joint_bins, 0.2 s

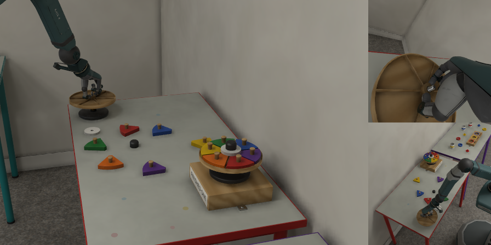R joints -43 51 107 -14 -1, 460 398 72, 0 -2 -100, 72 70 -1, 11, tips 17 28 107, 18 64 109, 6 45 63. Torso joints 678. Base. Camera 470 -1396 761, 18 89 -41, 98 -19 0

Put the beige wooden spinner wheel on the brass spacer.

128 131 127 126 128 0 128 128 128 128 128 128 128 128 128 128 128 128 128
